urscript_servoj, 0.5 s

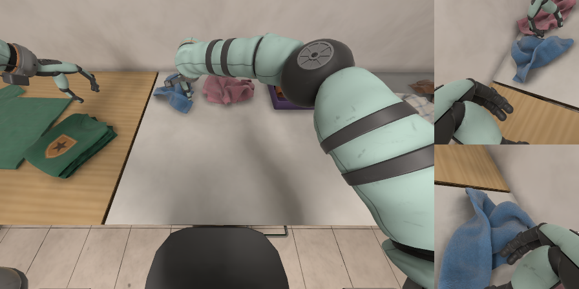R joints 117 13 -106 50 109 -49 57, 658 119 884, 0 0 -100, 91 42 0, 42, tips 13 12 105, 18 67 106, 3 66 106. L joints 51 93 -25 100 117 -73 20, 545 386 976, 0 -1 -100, -91 41 -1, 40, tips 13 -13 104, 18 -65 105, 3 -65 105. Torso joints 165. Base. Head 0 45. Camera 191 2 1263, 52 0 -85, 0 -100 0
servoj([2.0337, 0.2182, -1.8473, 0.8679, 1.8946, -0.8622, 0.9878]) # right
rq_move(123) # right
set_thumb([0.013, 0.012, 0.105]) # right
set_index([0.018, 0.067, 0.106]) # right
set_middle([0.003, 0.066, 0.106]) # right
servoj([0.8825, 1.6152, -0.4305, 1.7477, 2.0470, -1.2738, 0.3478]) # left
rq_move(129) # left
set_thumb([0.013, -0.013, 0.104]) # left
set_index([0.018, -0.065, 0.105]) # left
set_middle([0.003, -0.065, 0.105]) # left
set_torso([0.165])
set_base([0.000, 0.000, 0.0000])
set_head([-0.0012, 0.7868])

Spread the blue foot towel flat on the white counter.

servoj([2.0457, 0.1484, -1.9459, 0.8289, 1.8512, -0.9193, 1.3031]) # right
rq_move(108) # right
set_thumb([0.013, 0.010, 0.105]) # right
set_index([0.018, 0.069, 0.106]) # right
set_middle([0.003, 0.069, 0.106]) # right
servoj([0.8833, 1.6151, -0.4308, 1.7483, 2.0465, -1.2743, 0.3490]) # left
rq_move(127) # left
set_index([0.018, -0.066, 0.105]) # left
set_base([0.000, 0.000, 0.0001])
set_head([-0.0024, 0.7875])
